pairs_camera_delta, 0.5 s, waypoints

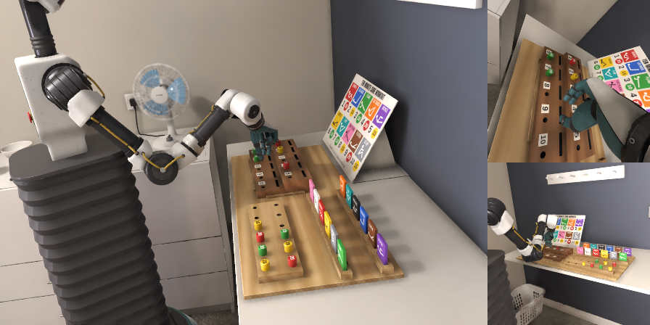R 68 -29 1463, 17 92 36, 39 -40 83, 30, tips 15 24 124, 24 69 125, 7 69 126, -10 40 64, -22 39 58. Base. Camera 1574, -12 -91 -39

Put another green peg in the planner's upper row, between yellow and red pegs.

position x=+38 y=+82 z=-142 rotation rx=+1.1 ry=-5.2 rz=-0.1 thumb thumb_x=+0 thumb_y=+0 thumb_z=+0 index index_x=+0 index_y=+0 index_z=+0 middle middle_x=+0 middle_y=+0 middle_z=+0 ring ring_x=+0 ring_y=+0 ring_z=+1 little little_x=+1 little_y=+0 little_z=+1 | base forward=+0 left=+0 turn_left=+0.0
